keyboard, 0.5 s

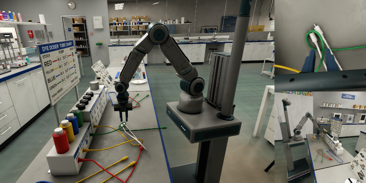R -99 526 898, 0 100 1, 100 0 4, 22. Base. Camera 599, -1 35 94, 100 3 0

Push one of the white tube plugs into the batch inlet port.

> d4 f5 w3 k1 e1
